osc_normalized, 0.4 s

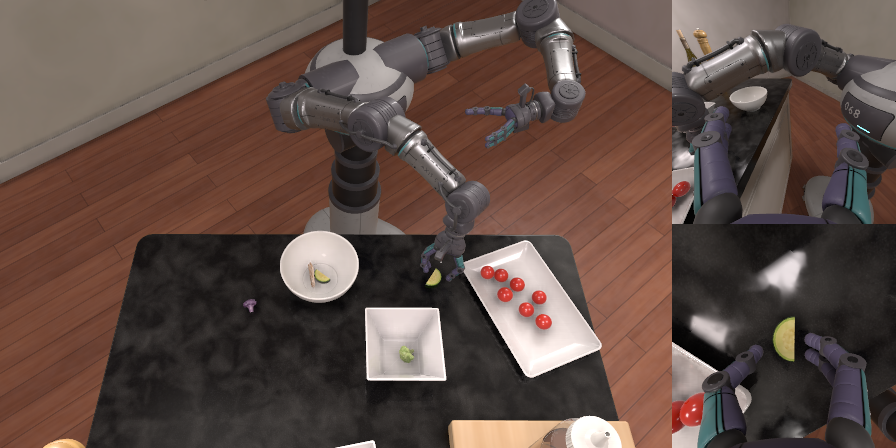R 465 -100 924, 15 -31 -94, -86 -51 3, 34, tips 0 -23 96, 8 22 97, -8 22 97. L 310 82 1092, -28 -95 -14, -94 30 -16, 83, tips 0 50 96, 8 -49 97, -8 -49 97. Camera 819 -529 1859, -49 28 -83, 50 86 -1

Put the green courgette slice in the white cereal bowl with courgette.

[0.012, -0.025, -0.077, -0.006, 0.001, -0.004, 0.16, 0.000, 0.000, 0.000, 0.000, 0.000, 0.000, 0.000, 0.000, 0.000, 0.000, 0.000, 0.000, 0.000, 0.000, 0.000, -1.00, 0.000, 0.000, 0.000, 0.000, 0.000, 0.000, 0.000, 0.000, 0.000]
